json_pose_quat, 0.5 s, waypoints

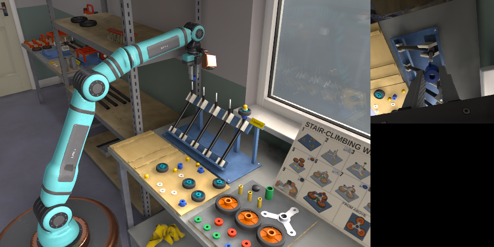R 196 794 307, 0 0 -100, 19 98 0, 22. Base. Camera 1237 -387 924, -60 63 -49, 74 68 -2
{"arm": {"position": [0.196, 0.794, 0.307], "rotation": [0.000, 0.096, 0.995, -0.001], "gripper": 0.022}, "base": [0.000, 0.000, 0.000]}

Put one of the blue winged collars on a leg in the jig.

{"arm": {"position": [0.183, 0.796, 0.291], "rotation": [0.000, 0.090, 0.996, -0.001], "gripper": 0.011}}
